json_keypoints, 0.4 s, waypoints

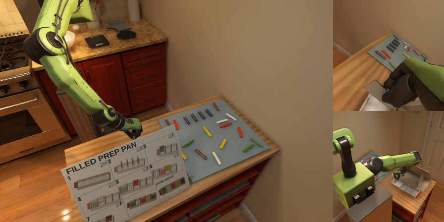R 204 -551 122, -4 2 -100, 98 22 -4, 0, tips 15 39 124, 24 52 126, 6 53 125, -11 43 56. Base. Camera 199 -1145 830, 20 69 -69, 96 -29 -1
{"arm": {"points": [209.0, -552.9, 241.9, 193.9, -553.1, 122.5, 213.4, -548.8, 121.7], "thumb": [15.3, 38.9, 124.4], "index": [24.1, 52.3, 125.8], "middle": [6.2, 52.9, 125.5], "ring": [-10.7, 43.1, 56.2]}, "base": [0.0, 0.0, 0.000]}

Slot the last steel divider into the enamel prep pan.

{"arm": {"points": [198.0, -571.4, 225.2, 197.9, -580.2, 105.2, 217.6, -576.9, 106.6], "thumb": [16.3, 47.4, 121.4], "index": [22.7, 47.0, 123.9], "middle": [5.6, 48.4, 123.4]}, "base": [0.1, 0.0, 0.000]}
